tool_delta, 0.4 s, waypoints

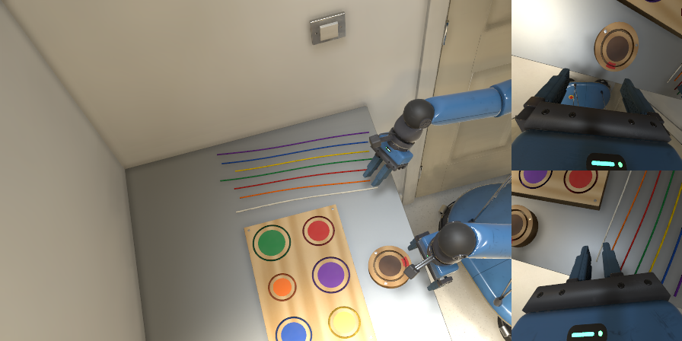R 88 1522 755, -52 78 -36, -57 0 82, 24. L 186 1483 489, -20 98 9, -35 -15 93, 94. Camera 2384, -13 88 46, 99 15 0

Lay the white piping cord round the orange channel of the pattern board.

R501498504500502500500 L500500500
